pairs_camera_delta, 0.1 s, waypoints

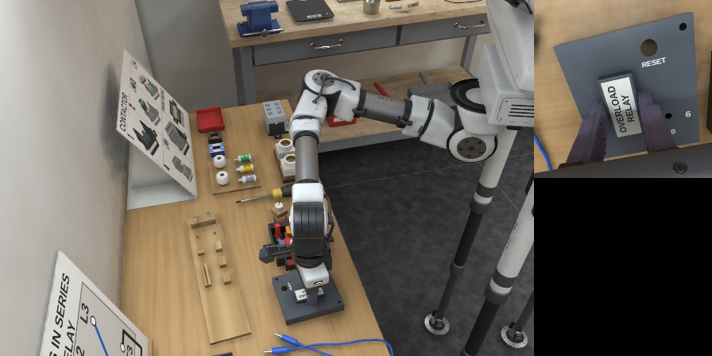R 91 245 1050, 6 74 67, -26 -63 73, 30. Base. Camera 926, -6 -74 -67

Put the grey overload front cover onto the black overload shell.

position x=+0 y=-1 z=+0 rotation rx=+0.0 ry=-0.1 rz=+0.2 grip=-30 | base forward=+0 left=+0 turn_left=+0.0
